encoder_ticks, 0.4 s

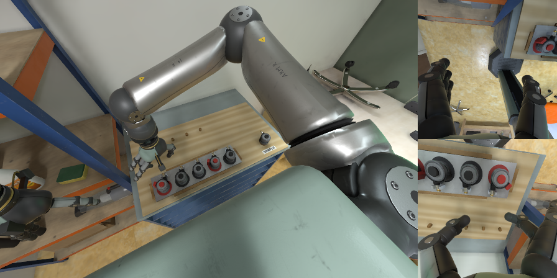R joints 106 7 -107 109 -69 5 90, 439 37 1036, 8 4 -100, -19 98 2, 60, tips 0 -40 137, 23 103 129, 0 38 139, -23 102 129. L joints 138 68 -129 142 -81 15 -111, 348 314 1105, 0 0 -100, 0 -100 0, 126, tips 0 76 145, 23 -74 147, 0 -74 147, -23 -74 147. Torso joints 833. Base. Camera 120 -29 1550, 52 -25 -81, -43 -90 0
3250,2126,826,3283,1262,2102,3078,60,0,-40,137,23,103,129,0,38,139,-23,102,129,3618,2820,579,3661,1126,2219,786,126,0,76,145,23,-74,147,0,-74,147,-23,-74,147,833,0,0,2048

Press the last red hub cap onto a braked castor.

done
